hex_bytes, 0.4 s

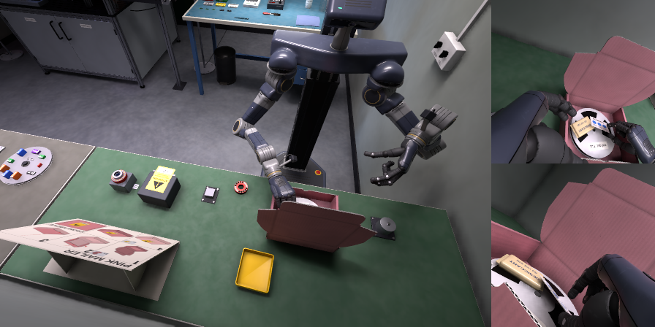R 178 797 360, 22 77 -60, 26 -64 -72, 10, tips 15 29 125, 15 64 125, 6 43 74, -10 40 66, -21 39 59. L 419 601 429, -83 55 11, -3 -23 97, 80, tips 15 1 125, 24 -93 125, 6 -96 125, -10 -40 66, -22 -39 60. Base. Camera 1699, 1 81 59, 100 -1 0

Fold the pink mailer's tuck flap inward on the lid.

7EE8CF587810817827E548008008008008008008008008008008008008008008009C66D686E9175E18EB7028027B37FC7FF8CF8037FF8C9800800800800800800800800800800
